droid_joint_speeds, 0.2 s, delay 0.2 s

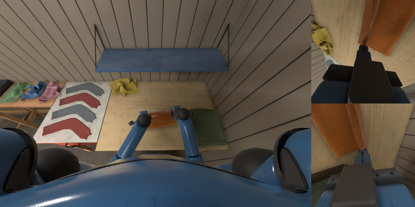R joints -12 -10 122 -2 -81 -87, 469 -136 94, 50 8 -86, 85 14 51, 6. L joints -33 -10 121 -20 -88 -51, 431 83 93, 50 9 -86, -85 -15 -51, 3. Torso joints 682. Base. Head 0 58. Camera 99 0 814, 53 0 -85, 0 -100 0

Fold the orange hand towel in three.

[-0.02, -0.33, -0.09, -0.02, 0.65, 0.04, 0.92, -0.31, -0.27, -0.14, -0.34, 0.44, 0.46, 0.99, 0.000, 0.000, 0.000, 0.00, 0.00, 0.00]
